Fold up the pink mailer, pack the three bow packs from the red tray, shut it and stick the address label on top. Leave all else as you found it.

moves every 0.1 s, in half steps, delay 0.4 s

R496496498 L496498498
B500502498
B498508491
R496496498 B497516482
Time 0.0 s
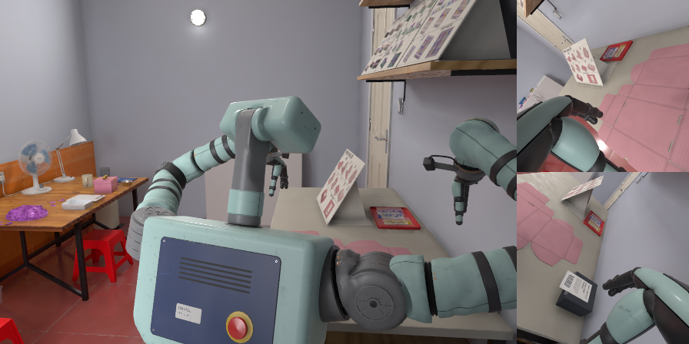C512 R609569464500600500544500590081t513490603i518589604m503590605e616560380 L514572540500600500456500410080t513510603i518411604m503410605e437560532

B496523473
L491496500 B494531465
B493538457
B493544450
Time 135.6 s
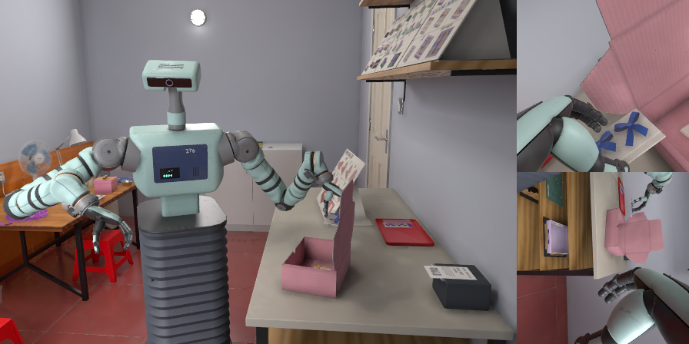C512 R404599501517584449595500532056t513505605i518573605m504574605e318583552 L563607580486595473408498539051t513491605i518428605m504428605e527613654

L452520412496500494500
L467538438
L482558467498500499500
L494570489
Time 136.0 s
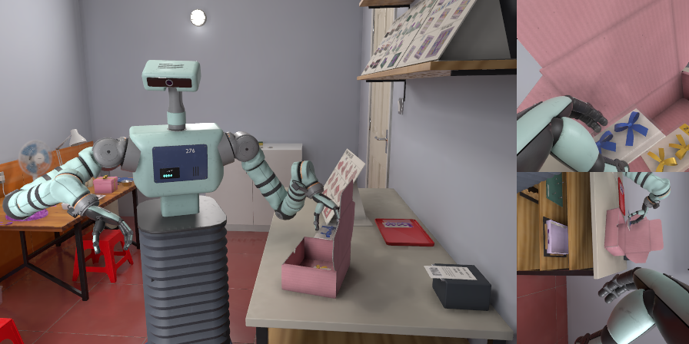C512 R404599501517584449595500532056t513505605i518573605m504574605e318583552 L553611558490595471408502539051t513491605i518428605m504428605e527617637

L500574500e501500540
L502562505e502498534
L502544505e498498523
L501522503e499498511
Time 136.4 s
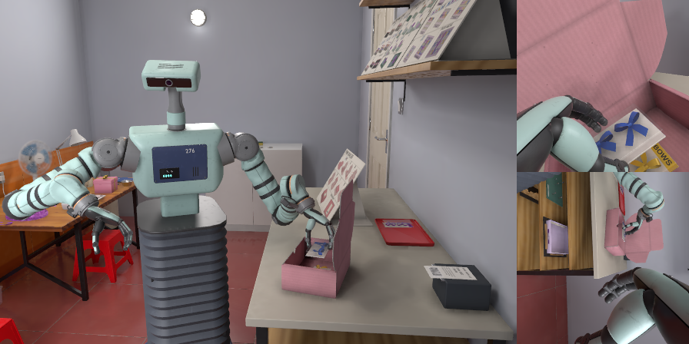C512 R404599500517584449595500532056t513505605i518573605m504574605e318583552 L545619543493595470408505539051t513491605i518428605m504428605e524619629

hold
hold
hold
hold
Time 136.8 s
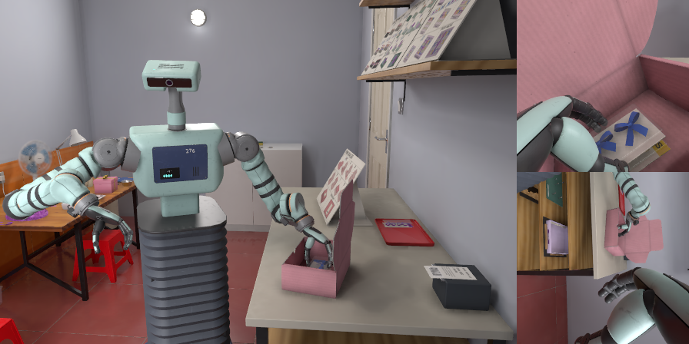C512 R404599501517584449595500532056t513505605i518573605m504574605e318583552 L545633543493595470408505539051t513491605i518428605m504428605e523619636

hold
L503498503
hold
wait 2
Lt501490499i500507500m500504500
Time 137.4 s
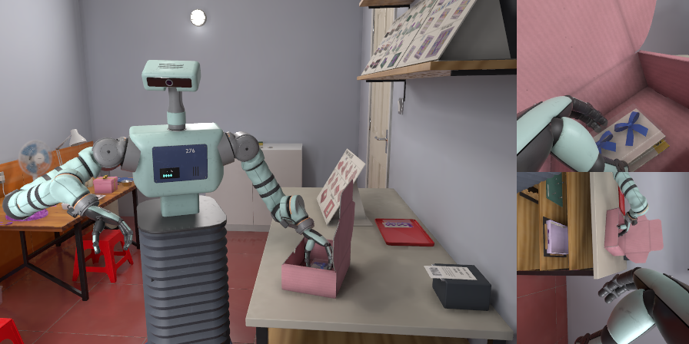C512 R404599501517584449595500532056t513505605i518573605m504574605e318583552 L545634543493595470408505539051t513491605i518428605m504428605e523619636

Lt499500500i500501500m500501500
Lt500501500i500499500m500499500
Lt500501500i500498500m500498500
Lt500501500i500497500m500497500
Lt500502500i500497500m500497500
Lt500509500i500492500m500492500
Lt500508500i500494500m500494500
Li500497500
hold
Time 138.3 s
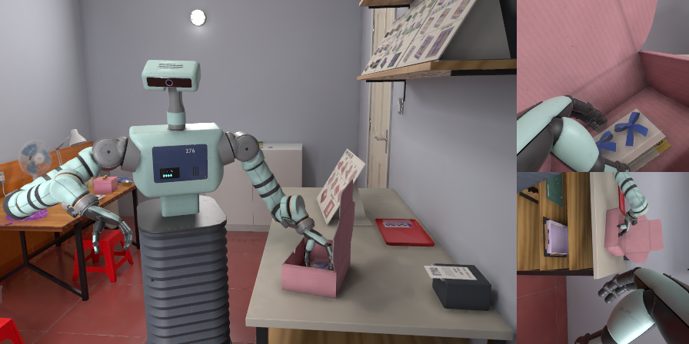C512 R404599501517584449595500532056t513505605i518573605m504574605e318583552 L545634543493595470408505539057t513494605i518425605m504425605e524619637

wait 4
L499474502
L499436502
L501412503
L503410508e507496455
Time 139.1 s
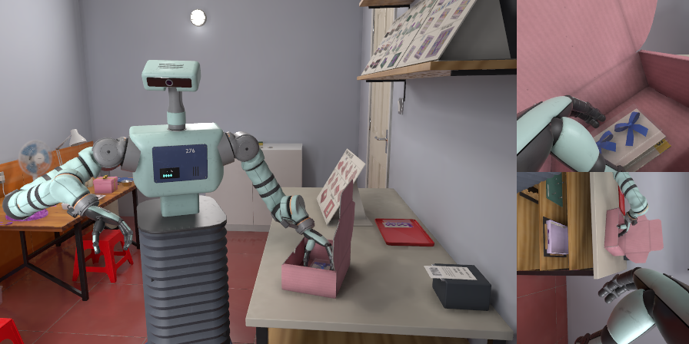C512 R404599501517584449595500532056t513505605i518573605m504574605e318583552 L545634543493595470408505539071t513503605i518419606m504419605e524619637

L515426533501500503500
L534450570502500505500
L546468596504500506500
L550476607504500506500
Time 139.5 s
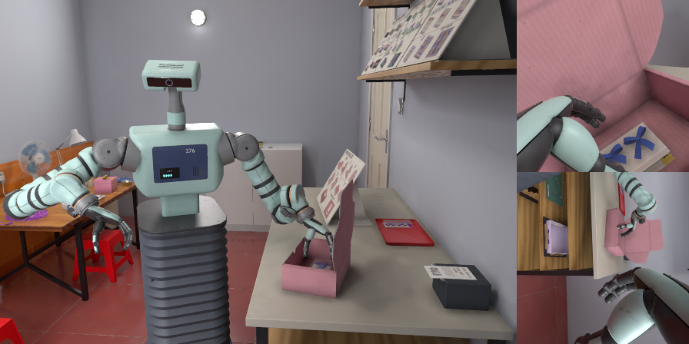C512 R404599501517584449595500532056t513505605i518573605m504574605e318583552 L545623543493595469408505539071t513503605i518419606m504419605e524619632

L551478609505500509500
L551478609505500509500
L552480607506500507500
L553480606504498506500
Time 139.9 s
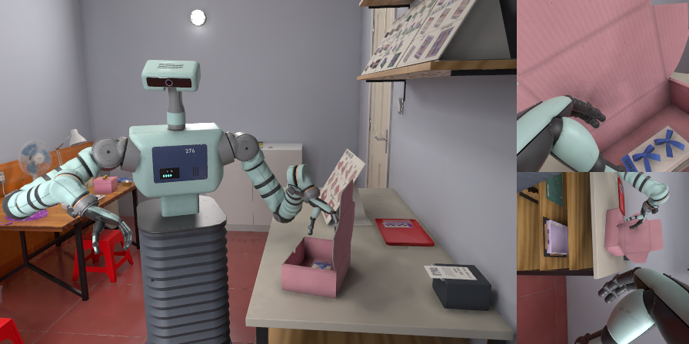C512 R404599501517584449595500532056t513505605i518573605m504574605e318583552 L552611557489595470408502539071t513503605i518419606m504419605e526617636

L556486594503488503500e496482551
L563496578504476502500e492496523
L569508560503466497500
L575514548503456493500
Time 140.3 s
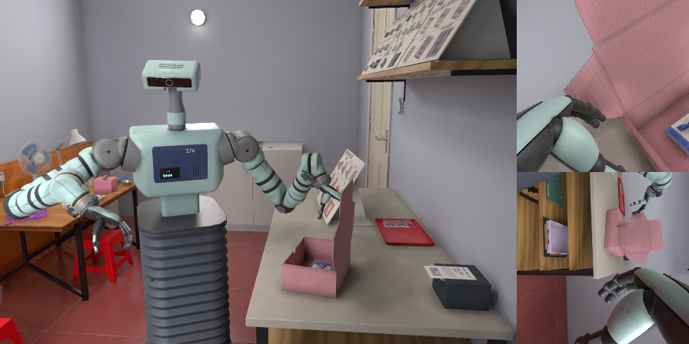C512 R404599501517584449595500532056t513505605i518573605m504574605e318583552 L563607580484595473408495539071t513503605i518419606m504419605e527612654

L577516544502450492500
L576518541502450492500
L576518541502450490500
L576518541502450490500
